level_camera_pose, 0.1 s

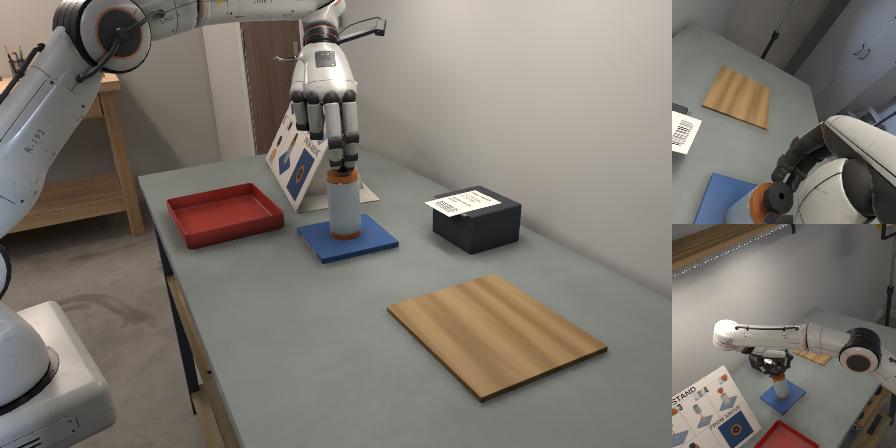R -7 282 938, -1 100 0, 5 0 -100, 36, tips 21 39 176, 34 96 178, 9 95 178, -15 61 80, -31 60 72. Base. Camera 1271, -2 41 91, 100 6 0
R498570485499600500505500400036t500500500i500500500m500500500r500500500l500500500 B500500500

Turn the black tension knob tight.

R498571485500600500505500400045t501494500i500503500m500504500r501495505l500498504
